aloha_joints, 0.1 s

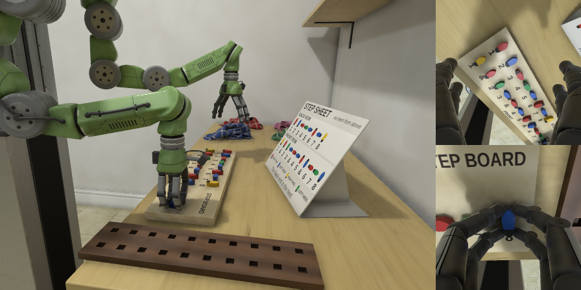R joints -10 -51 74 76 137 123 -113, 353 -151 42, 0 0 -100, -17 -99 0, 9, tips 19 -12 147, 18 13 147, -18 13 147, -18 -12 147. L joints 15 -3 76 43 115 154 -123, 520 312 188, 0 0 -100, 73 -68 0, 126, tips 18 74 147, 18 -74 147, -18 -74 147, -18 74 147. Torso joints 719. Base. Camera 457 -802 379, 1 96 -27, 100 -1 1
[0.257, -0.060, 1.331, 0.742, 2.003, 2.693, -2.150, 1.00, 0.018, 0.074, 0.147, 0.018, -0.074, 0.147, -0.018, -0.074, 0.147, -0.018, 0.074, 0.147, -0.169, -0.892, 1.298, 1.329, 2.394, 2.154, -1.979, 0.07, 0.019, -0.012, 0.147, 0.018, 0.013, 0.147, -0.018, 0.013, 0.147, -0.018, -0.012, 0.147, 0.719, 0.000, 0.000, 0.000]

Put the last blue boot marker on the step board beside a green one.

[0.257, -0.061, 1.332, 0.742, 2.003, 2.693, -2.150, 1.00, 0.018, 0.074, 0.147, 0.018, -0.074, 0.147, -0.018, -0.074, 0.147, -0.018, 0.074, 0.147, -0.170, -0.901, 1.310, 1.334, 2.385, 2.167, -1.985, 0.12, 0.019, -0.017, 0.146, 0.018, 0.018, 0.146, -0.018, 0.018, 0.146, -0.018, -0.018, 0.146, 0.720, 0.000, 0.000, 0.000]
